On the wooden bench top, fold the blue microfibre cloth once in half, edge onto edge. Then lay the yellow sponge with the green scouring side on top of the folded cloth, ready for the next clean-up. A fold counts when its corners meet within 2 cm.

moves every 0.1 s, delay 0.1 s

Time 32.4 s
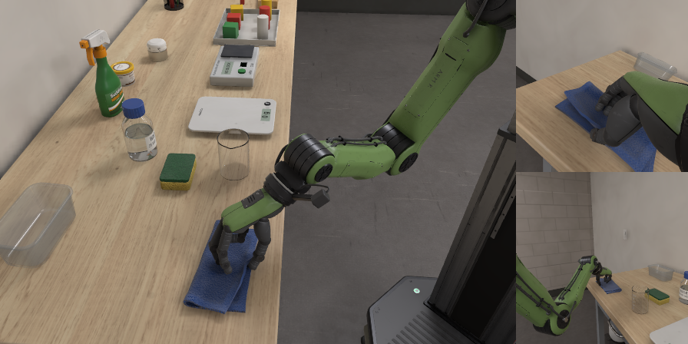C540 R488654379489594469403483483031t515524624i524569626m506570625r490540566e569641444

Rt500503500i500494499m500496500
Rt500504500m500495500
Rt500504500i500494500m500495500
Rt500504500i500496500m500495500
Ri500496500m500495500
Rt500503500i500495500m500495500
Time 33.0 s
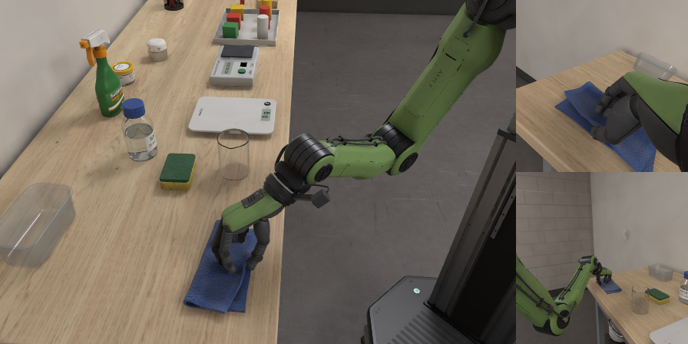C540 R488654379488594469403483483021t515528624i524563625m506565625r490540566e569641444

Rt500503500i500495500m500495500
Rt500504500i500495500m500495500
Ri500495500m500495500
Rt499504500i500495500m500495500
Rt499504500i500495500m500495500
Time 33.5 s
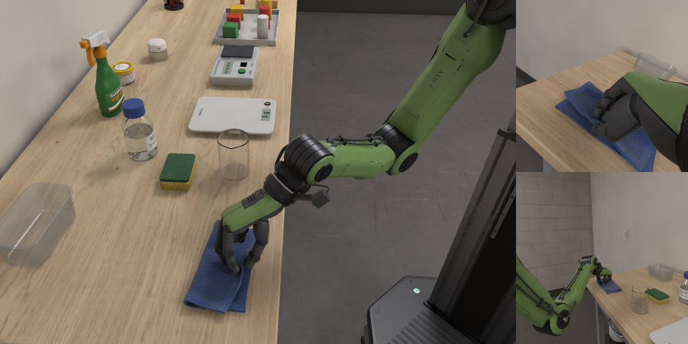C540 R488654379488594469403483483009t516533624i524556625m506557625r490540566e569641444

Rt500504500i500494500m500495500
Rt500504500i500494499m500495500
Rt500505500m500495500
Rt500506500i499496499m500495500
Rt500507499m500496499
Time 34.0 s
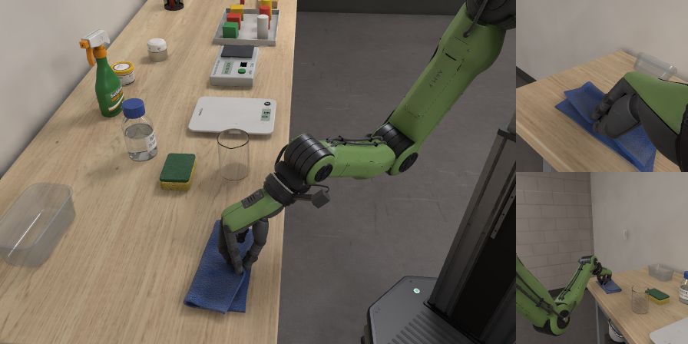C540 R488654379488594469403483483000t515536625i525550626m506551626r490540566e569641444

Rt501512496i497493497m500493496
Rt503529488i495486494m498485491r500501498
Rt506542477i492480490m497479486r500500497
Rt507545474i493479489m496478485
Rt507545474i494478488m496478485r500500497
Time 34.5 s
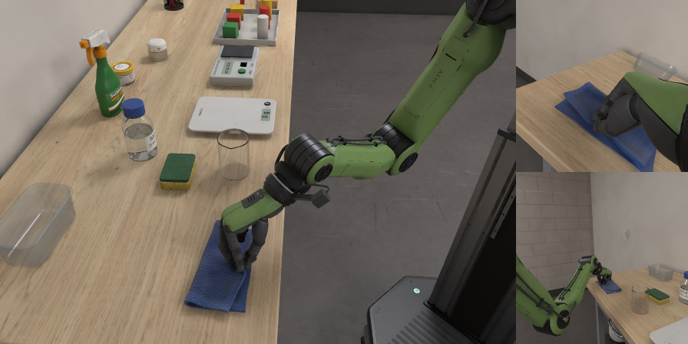C540 R488654379488594469403483483000t514537625i521548625m507549626r490541564e569641444

Ri493480489r500500497
hold
R499495501500500501500r500500497
R497490503500500502500
R495485506501500503500r500501497
R494485507501500504500
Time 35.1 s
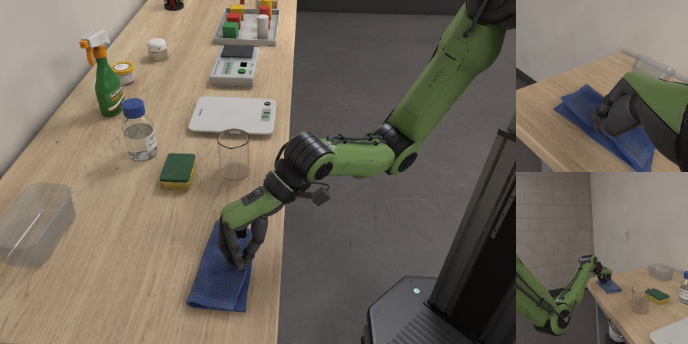C540 R488652379487594469403481483000t515539625i524547625m507549626r490540559e568641444

R495487508501501503500r500501498
R496490508501501502500r500501499
Rr500501499
Rr500501499
R500500500r500501499
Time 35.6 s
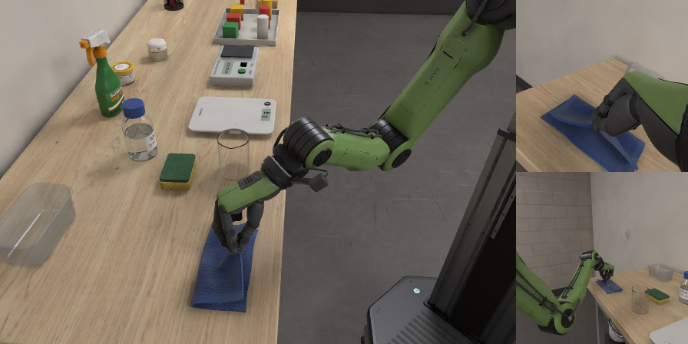C540 R485647383483594470404477484000t515539625i524547625m507549626r490542557e566640446

hold
hold
R504505499495501501500
R507510498490503502500
R508514498489503502500
R506512499491502502500
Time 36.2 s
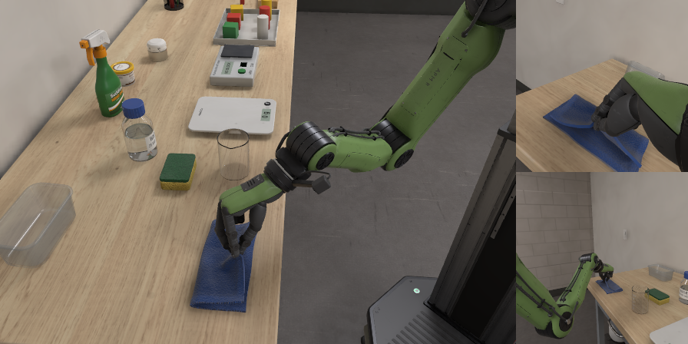C540 R486649382481592465404475487000t515539625i524547625m507549626r490543556e569641449

R504509499495501501500
hold
hold
hold
hold
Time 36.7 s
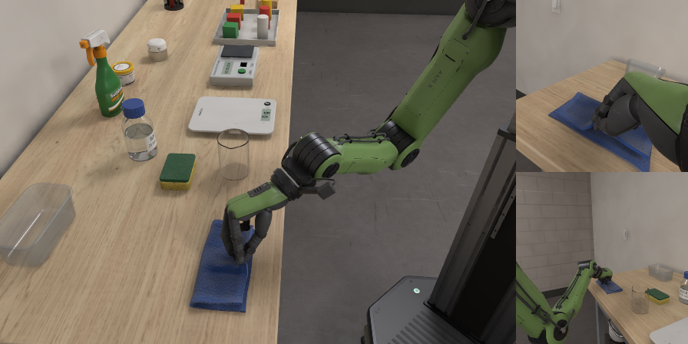C540 R488652382479588458404473491000t515539625i524547625m507549626r490543556e573643451

hold
R500499500t505535482i495487494m498485490r500500501
Rt501504498i502513503m500512500r500498505
R500498500t500468501i502540503m500536501r500498508
R500495500t500456500i501545502m500547500r500500507
R501481501t500455499i500539498m500539498r500499506
R500467504501501501500t500477498i498521497m500520497
R495458514503504501500t500493499i499514496
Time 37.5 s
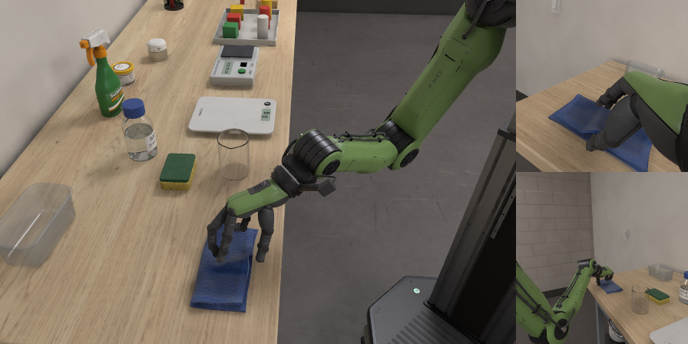C540 R488649382479588458404473491073t515502626i525587629m506592627r490541564e572643451

R489459525506506500500i499505498m500501500
R483468534510508498500t500501500
R479480538514508496500
R477489538516508494500
R476494537516507493500
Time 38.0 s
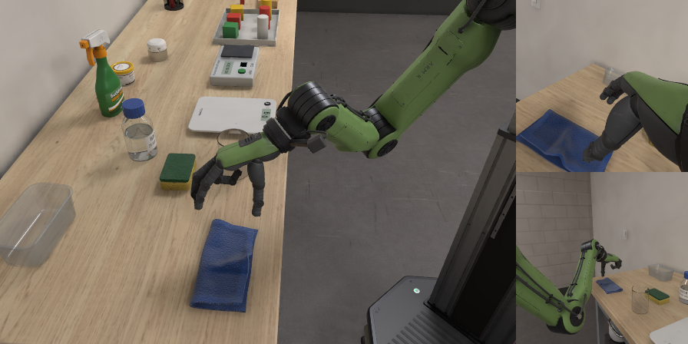C540 R482632395477593472403475498088t515495624i524598625m507598625r490540566e559636454

R476497536516507492500
R476499537515506491500
R474500539515506490500
R472503542514506490500
R470505545513506491500
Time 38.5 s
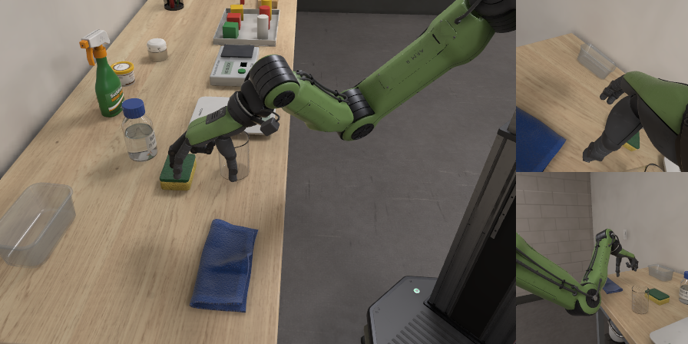C540 R470631415490600501401490504088t515495624i524598625m506598625r490540566e546625455

R469508547512505493500
R471511545509504496500
R475514540507503498500
R481518532505502500500
R486519523503501501500
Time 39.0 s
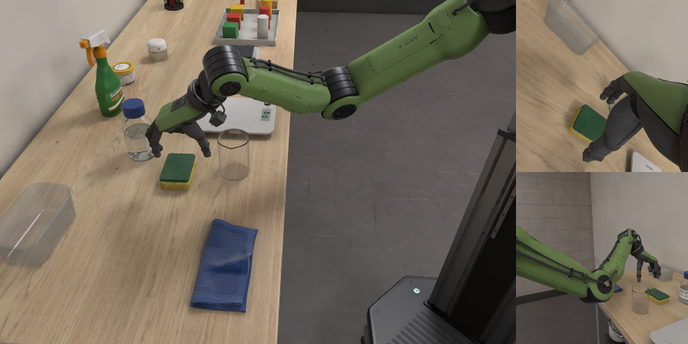C540 R456635438503598519401501512088t515495624i524598625m506598625r490540566e538616460

R493514512
hold
hold
hold
R500510500t500505500i500495500m500495500
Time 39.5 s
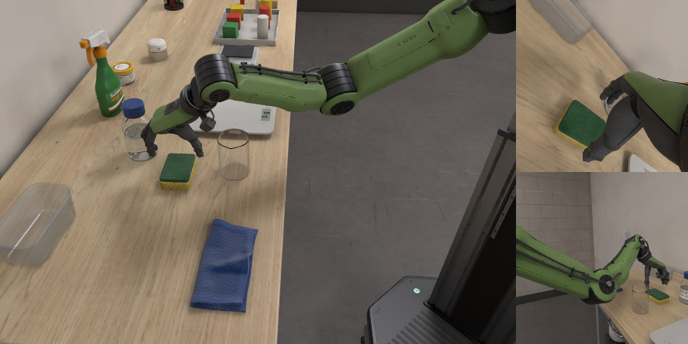C540 R452641444502597522401500513088t515495624i524598625m506598625r490540566e539615463

R500521501
R500526500t500501500i500499500m500499500
R500523500499500500500t500511501i500494501m500495500r500500499
R500519500t500501500i500499500m500499500r500500501
R500515500r500500501
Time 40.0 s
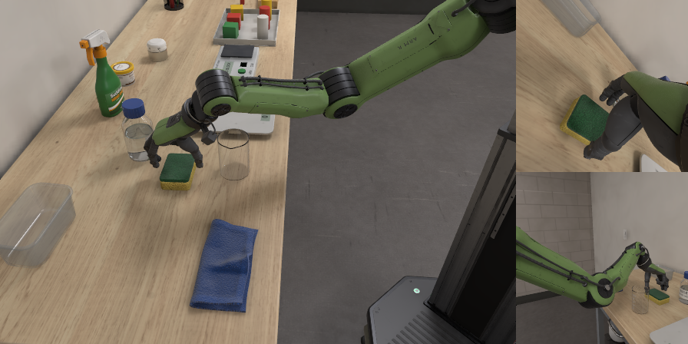C540 R452650445503598521401500513079t515500625i524594625m506594625r490540566e540618463

R500508499500499500500r500500501
R500503499
hold
hold
Rt500508500i500491500m500491500
Rt500512500i500488500m500488500
